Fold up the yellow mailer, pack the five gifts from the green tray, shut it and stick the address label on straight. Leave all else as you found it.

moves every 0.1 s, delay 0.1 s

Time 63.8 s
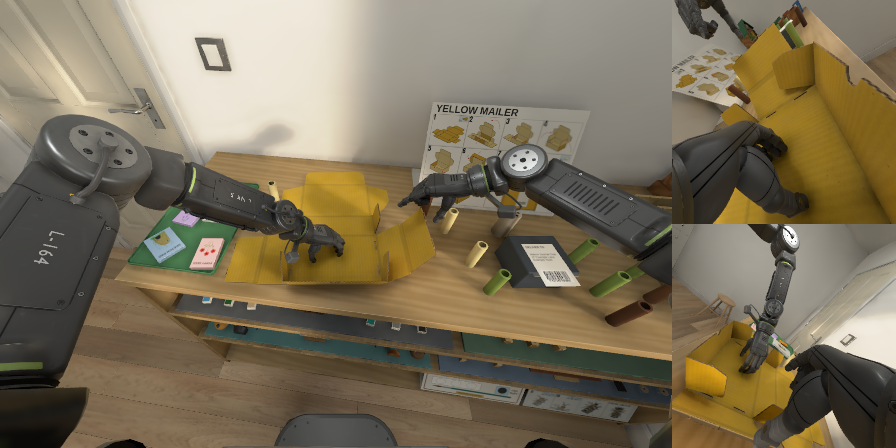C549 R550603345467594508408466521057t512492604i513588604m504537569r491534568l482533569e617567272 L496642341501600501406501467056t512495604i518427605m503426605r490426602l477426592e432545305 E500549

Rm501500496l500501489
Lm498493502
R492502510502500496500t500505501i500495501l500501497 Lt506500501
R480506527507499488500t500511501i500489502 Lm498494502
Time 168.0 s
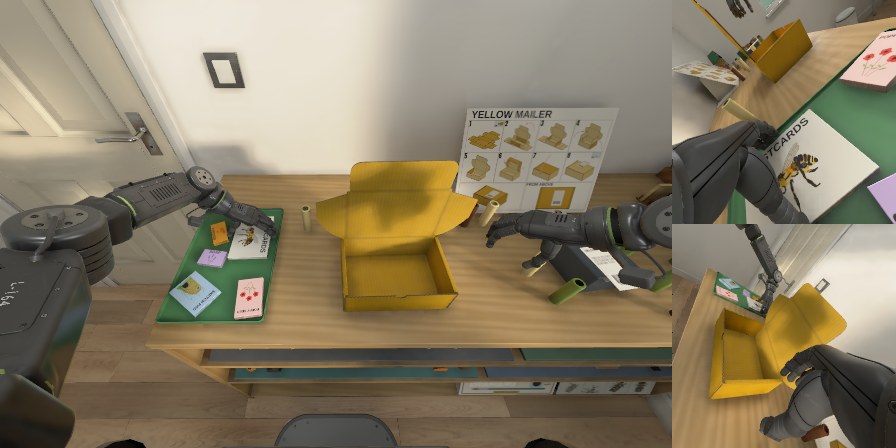C549 R583597312489599509424486564055t512506604i517573605m504573605r490574602l477575591e631552226 L443642359498600500400498500081t513523597i518401598m504402600r489404599l477409583e411569295 E500549

Lm500501501r500502501
Lm500501501l500499499
Lt501495502i500501501m500501501
Li500502501m500502501l499499499
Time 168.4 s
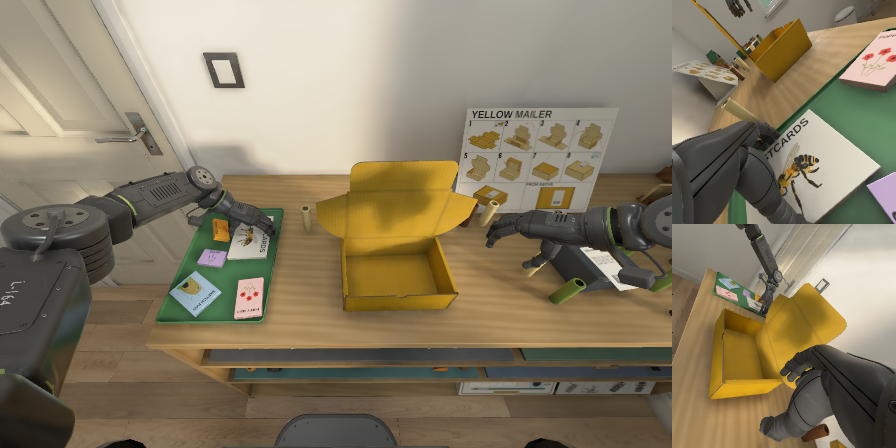C549 R583597312489599509424486564055t512506604i517573605m504573605r490574602l477575591e631552226 L443643359498600500400498501081t512518598i518403599m503402600r489404599l477411585e412569295 E500549

Lt499497502i500503502
Lr500503501
hold
hold
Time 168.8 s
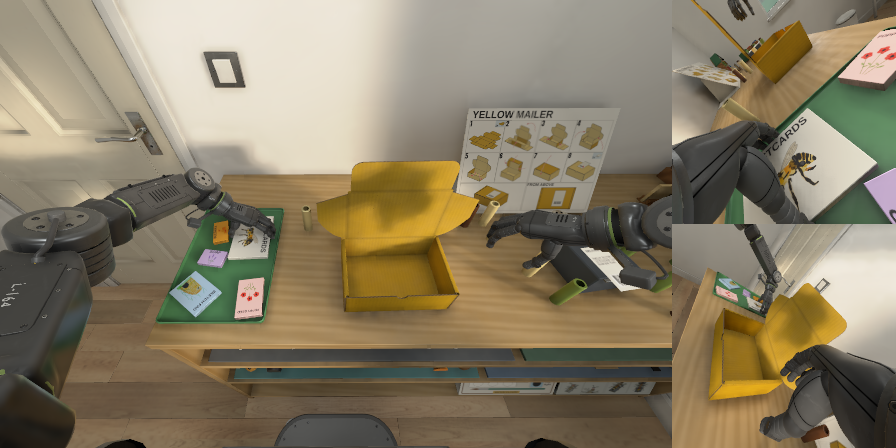C549 R583597312489599509424486564055t512506604i517573605m504573605r490574602l477575591e632552225 L443643358501600500400501500081t512518599i518403599m503403600r489404599l477412585e412570294 E500549

hold
L499497498
L500492498
L500482499t500495502i500504502m500502502l500498499e495486500
L500471499500499500500t500493502l500499500
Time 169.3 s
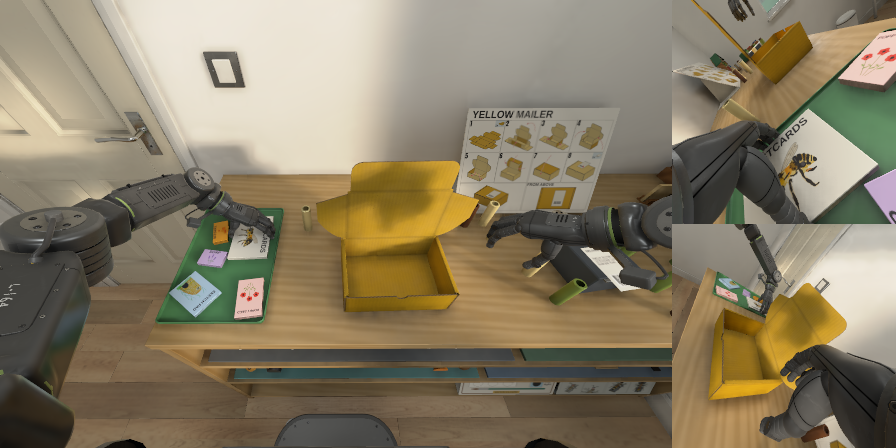C549 R583597312489599509424486564055t512506604i517573605m504573605r490574602l477575591e632552225 L443642358500600499400500501081t512518599i518403599m503403601r489404599l477412585e410568294 E500549

L500456495500494500500
L500446490500488500500t499494502
L503447483500483500500i500505502m500503501r501503501e464462476
Re500500502 L507456475500480500500t498496501m500503500e466464472
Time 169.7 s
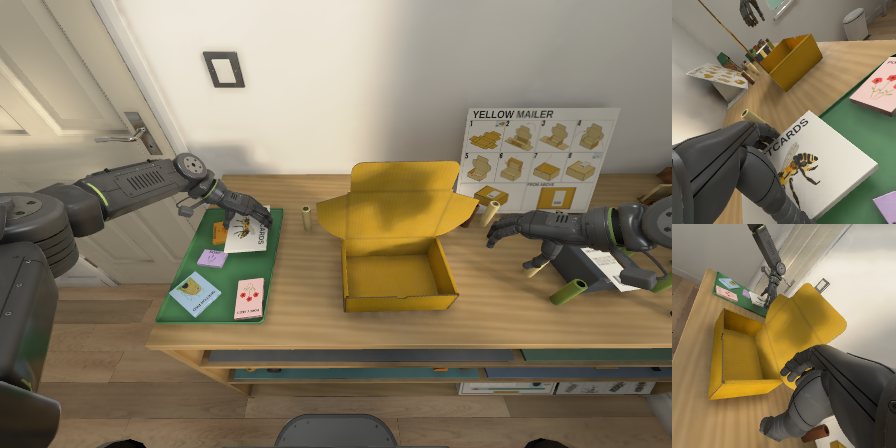C549 R583597311489599509424486564055t512506604i517573605m504573605r490574602l477575591e632552225 L443626356500600500400500491081t513517600i518403600m503403602r489404599l477411585e400556288 E500549

L512472467500478500500e469470470
L515483462499477499500e473476470
L517491459499478499500
L517494458499478499500e482484475
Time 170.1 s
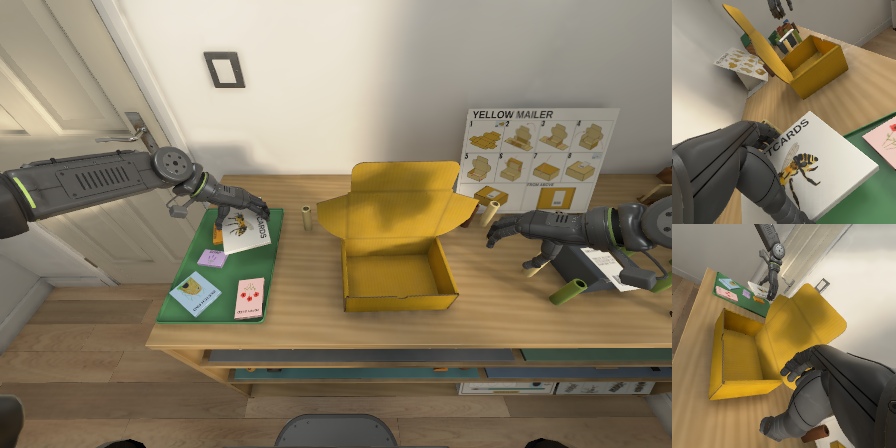C549 R583597312489599509424486564055t512506604i517573605m504573605r490574602l477575591e632552225 L447617345499600500406499465081t512517600i518403600m503403601r490404599l477411585e390546278 E500549

L518495458500478499500e483489475
L518495457500478499500e485497477
L519495457500478499500e485505478
L519495459499477499500e489512483
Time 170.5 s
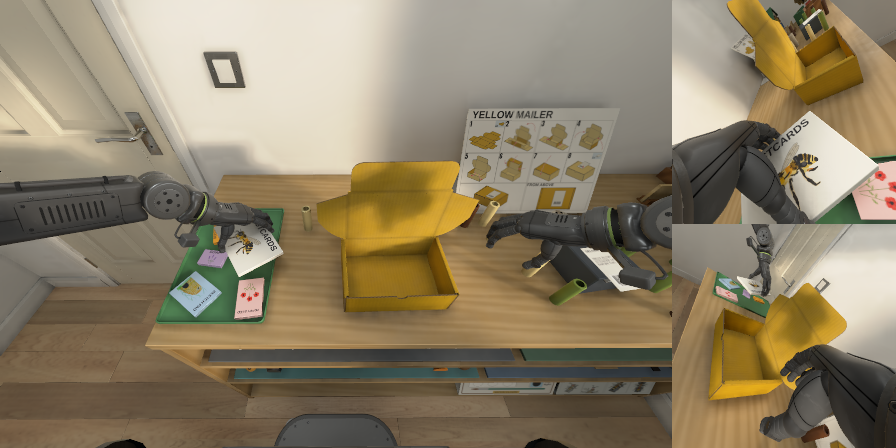C549 R583597312489599509424486564055t512506604i517573605m504573605r490574602l477575591e632552225 L454616330499600500419499441081t512517600i518403600m503403601r490404599l477411585e384544269 E500549

L521495464499477499500e495513492
L525496470500477499500t497496502m501502501r500504502
L534497480500477500500
L543498488500477500500
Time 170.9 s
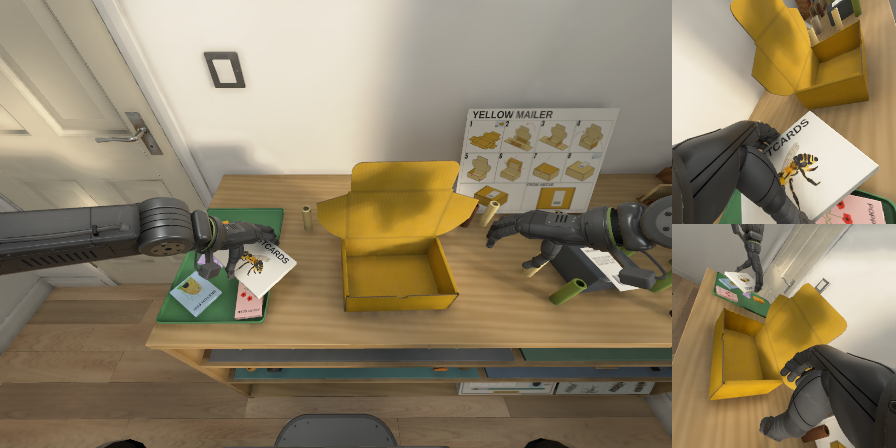C549 R583597312489599509424486564055t512506604i517573605m504573605r490574602l477575591e632552226 L462614318500600499439499421081t511518599i518403600m504403602r490405599l477411585e384548269 E500549

L551498496500477499500t499493502i500502501m500501500r500504501
L555498500501477499500e553502559
L557499502501477499500t501493502e563497559
L558499502501478499500e576487555
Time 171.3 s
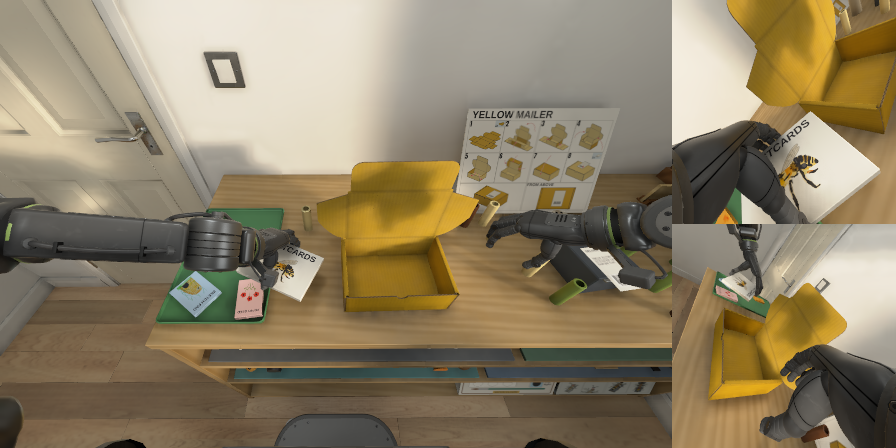C549 R583597312489599509424486564055t512506604i517573605m504573605r490574602l477575591e632552225 L479614317500600499464499407081t511517599i518403600m504403601r489405599l477411585e401549289 E500549

L560499503500481499500e583478546
L562498504500484500500e585478537
L563498505500488500500e580488526
L564498506500491500500e573501518
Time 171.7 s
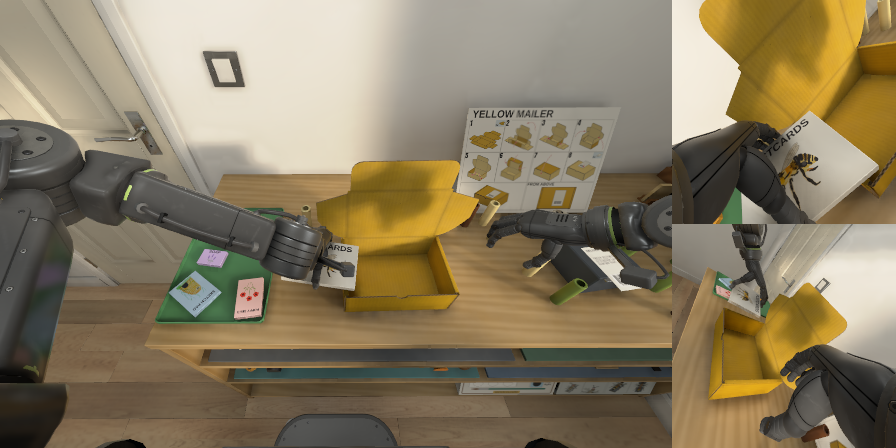C549 R583597312489599509424486564055t512506604i517573605m504573605r490574602l477575591e631552225 L498614318500600499484499401081t513517600i518403600m504403601r489404599l477411585e423543301 E500549

L564500507500493500500t498496501i500505501e568507511
L563500508500494499500e567509505
L563504509501496499500e562515501
L558507510501497499500e556520497
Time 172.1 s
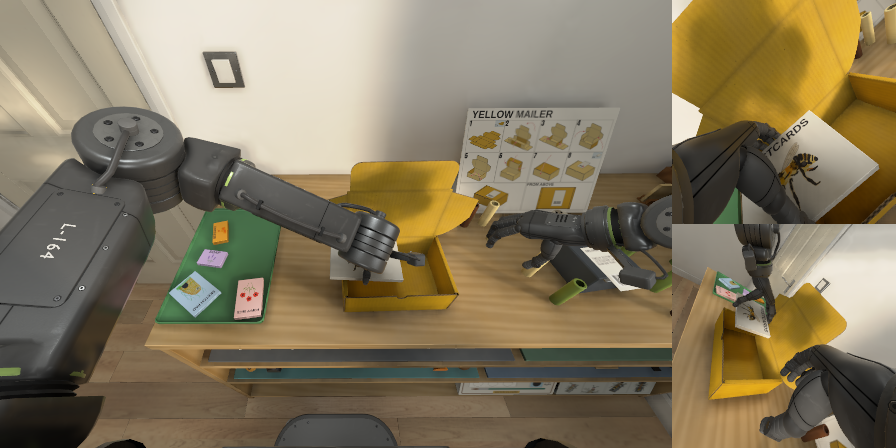C549 R583597312489599509424486564055t512506604i517573605m504573605r490574602l477575591e631552225 L524614321499600499496499400081t513517600i518403599m504403601r489405599l477411585e454545306 E500549

Re500499501 L539506508e537519497
L518503504
hold
hold
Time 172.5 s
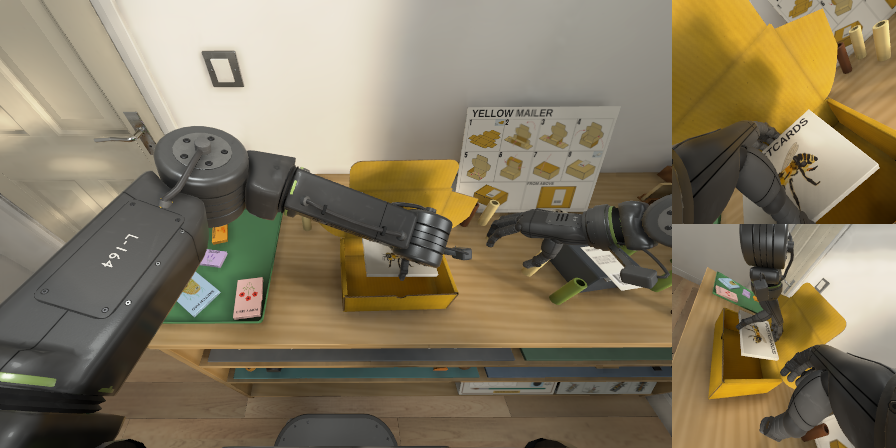C549 R582597312489599509424486564055t512506604i517573605m504573605r490574602l477575591e631552225 L537616324500600499498499400081t512517600i518403599m504403601r489405599l477411585e463549305 E500549

Lt497496501i500504502r501504501
L499503500
Re499500501 L499520500e500520500
L498540499e499538499
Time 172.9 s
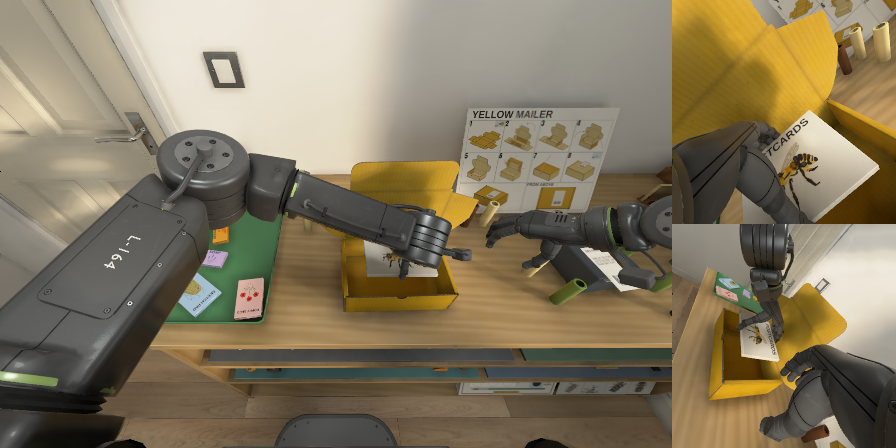C549 R583597312489599509424486564055t512506604i517573605m504573605r490574602l477575591e631552225 L537617324500600500498500400081t512517599i518403599m504403601r490404599l477411585e463551305 E500549

L497554499e498554496
L496556499e498559492
L497546499r500503501e497551490
L498532498e498539490
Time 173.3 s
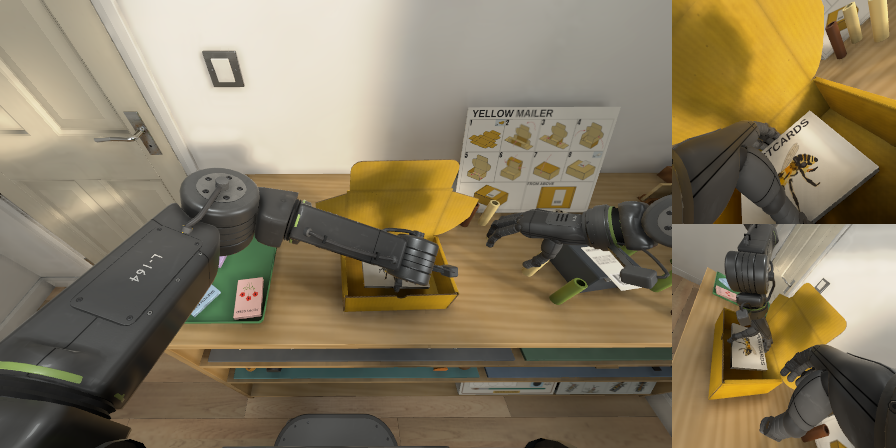C549 R582597312489599509424486564055t512506604i517573605m504573605r490574602l477575591e631552225 L537632324500600499497499400081t511517599i518403599m504403601r490404599l477411585e463565304 E500549

L498519499e499524493
L498511499e499516495
L498506499t500496501e500507498
Le501504499
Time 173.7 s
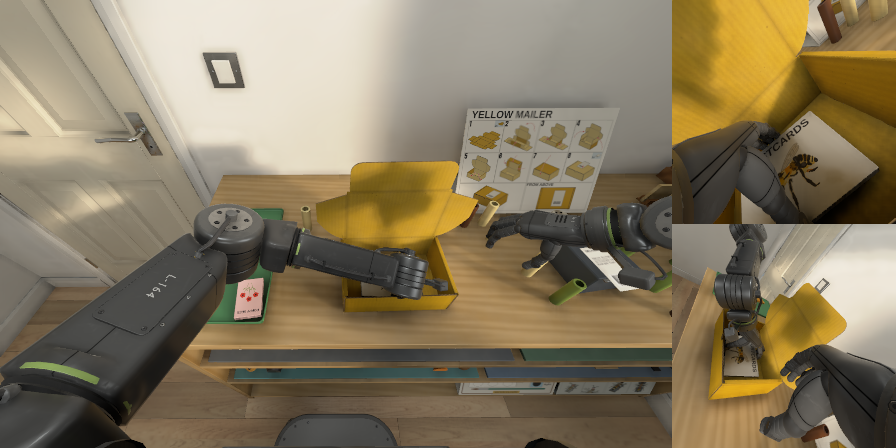C549 R582597312489599509424486564055t512506604i517573605m504573605r490574602l477575591e631552225 L536642324500600499497499400081t511517599i518403599m504403601r490404599l477411585e462577301 E500549

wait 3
Lt499498501i500502501m500501500r500502501
Lt499500500i500501500m500500501r501500500
Lt500501499i500499499m500499499r500499499l500499499
Lt500502499i500498499m500498499r500498499l500498498
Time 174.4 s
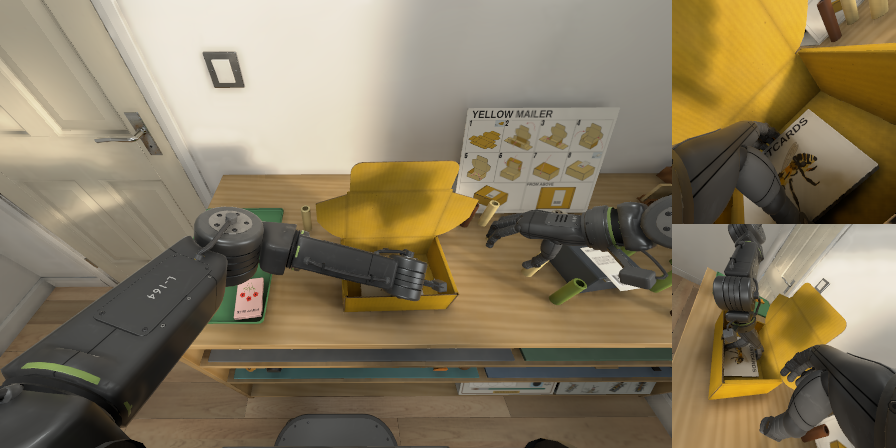C549 R582597312489599509424486564055t512506604i517573605m504573605r490574602l477575591e631552225 L536642324500600500497500400081t512518599i518403599m504402601r490404599l477411585e462577301 E500549

Lt499502499i500497499m500497498r500497498l500497498
Lt498503499i500497498m500497498r500497498l500496498
Lt498503497m500497497r500496497l500494496
Lt499503498l500494495
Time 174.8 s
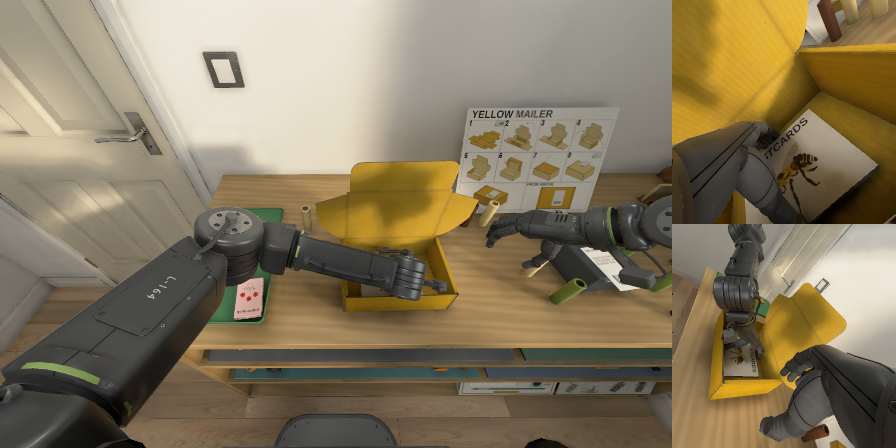C549 R582597312489599509424486564055t512506604i517573605m504573605r490574602l477575591e631552225 L536642324500600500497500400081t511521598i518399597m504400599r490401597l477407582e462577301 E500549

Lt500501499l500496496
Lt503501500r500499499l499496497
L499496499
L499489499e502487504
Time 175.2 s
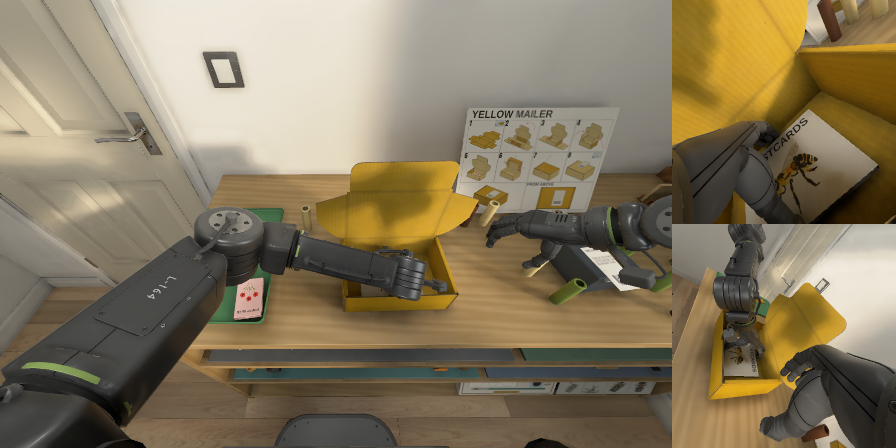C549 R582597312489599509424486564055t512506604i517573605m504573605r490574602l477575591e631552225 L536642324500600500497500400081t512523596i518399596m504398597r490398595l477403579e462577301 E500549

L499472499l500498498e503467509
L500451499e503445512
L493438499500501500500e495435512
Re500500501 L481436497500503500500e484432509
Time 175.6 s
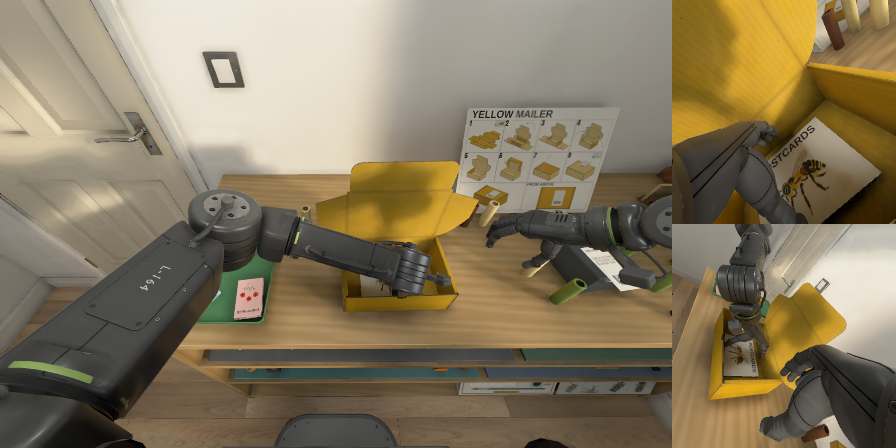C549 R582597312489599509424486564055t512506604i517573605m504573605r490574602l477575591e631552225 L536631324501600500497500400081t513523596i518399596m504398597r490398594l476402578e462562305 E500549

L464450494500506500500e470430504
L445469492499508501500e457434499
L432488490499510501500e446448494
L425496489499510501500e434469491
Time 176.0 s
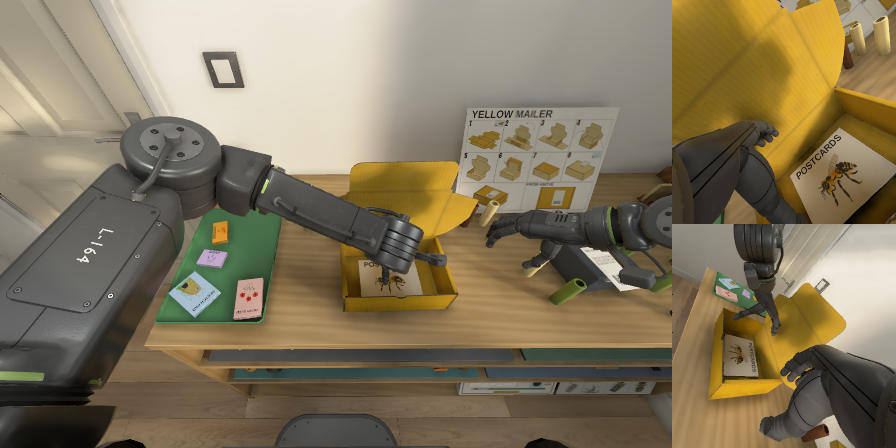C549 R582597312489599509424486564055t512506604i517573605m504573605r490574602l477575591e631552225 L523616323501600501490501401081t513523596i518399596m504398597r490398594l476402578e447539306 E500549

L424499489499511500500
L424500490499511500500
L424502491499511501500
L425502492499510501500e418505461
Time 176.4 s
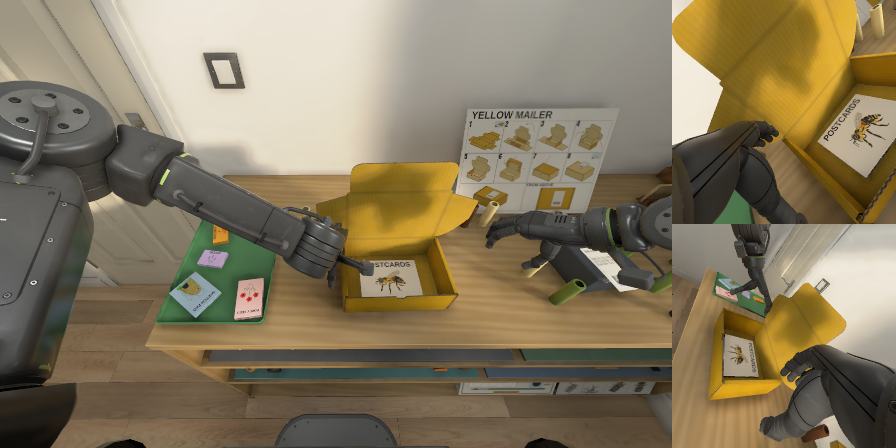C549 R583598312489599509424486564055t512506604i517573605m504573605r490574602l477575591e631552225 L497616320501600500477500403081t513523596i518399596m504398597r490398594l476402578e420536299 E500549

L425502493499510501500e413519448
L425502494500510500500e413531434
L424503494500510500500e422535423
L424503495500510501500e436530418
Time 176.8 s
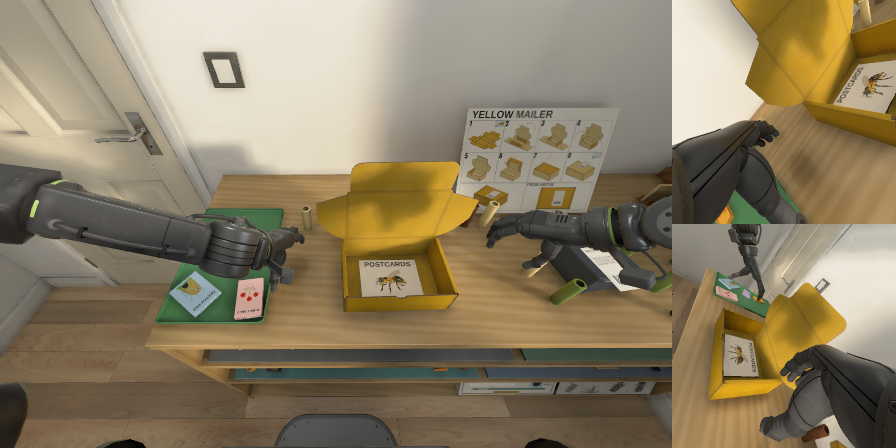C549 R583597312489599509424486564055t512506604i517573605m504573605r490574602l477575591e632552225 L470616318501600499464500407081t513523596i518399596m504398597r490398594l476402578e390544277 E500549

L425503495500510501500e450523416
L425502495500510501500e465518419
L425502495500511501500
L425503495500511501500
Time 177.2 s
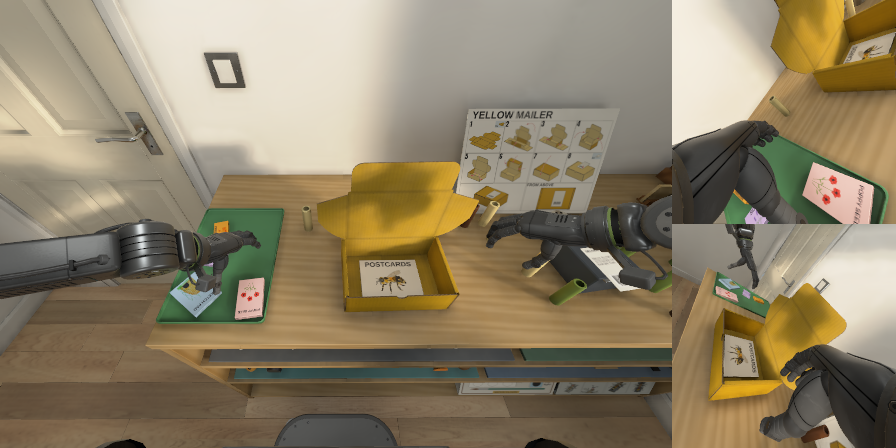C549 R583597312489599509424486564055t512506604i517573605m504573605r490574602l477575591e632552225 L444618317501600499453499412081t513523596i518399596m504398597r490398594l476402578e375552249 E500549

L431512496501510500500
L442529496501507500500
L460534497500504501500
L478524498500502501500
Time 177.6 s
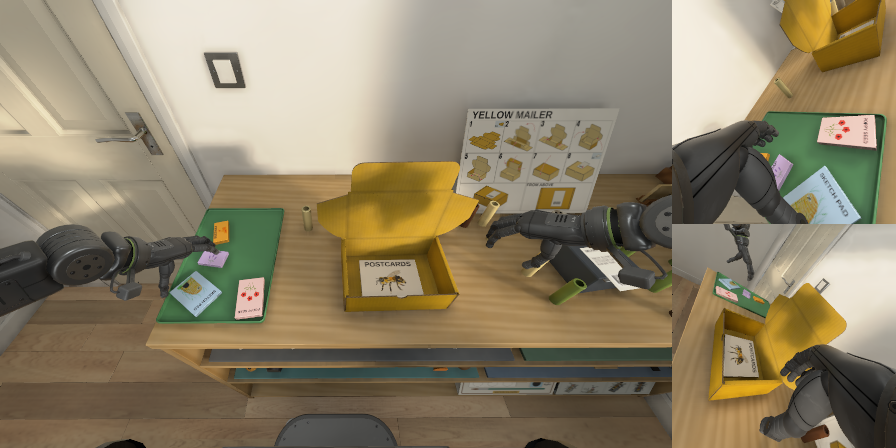C549 R583597312489599509424486564055t512506604i517573605m504573605r490574602l477575591e632552226 L423622316501600500444501417081t513523596i518399596m504398597r490398594l476402578e373555236 E500549

hold
hold
hold
hold
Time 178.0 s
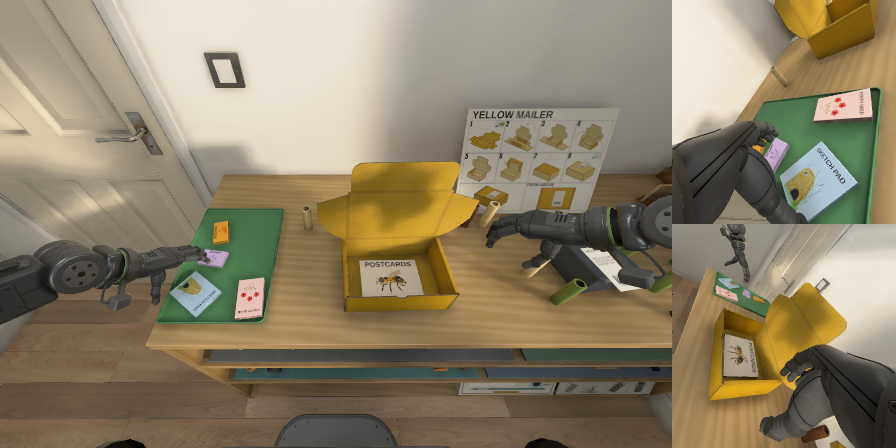C549 R583597312489599509424486564055t512506604i517573605m504573605r490574602l477575591e632552225 L417628315501600500443500418081t513523596i518399596m504398597r490398594l476402578e373555235 E500549

hold
hold
L501500500
hold
L501500499
